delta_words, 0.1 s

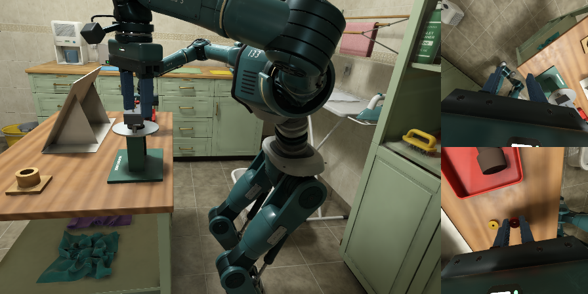R -315 410 1203, 1 100 0, 98 -1 18, 21. L -154 153 523, -1 100 0, -74 -1 68, 52. Base. Camera 469, 2 40 92, 100 -6 0

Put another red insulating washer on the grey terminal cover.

R right 3 up 46 near 22 tipaway 0 close 20 L near 1 B500500500
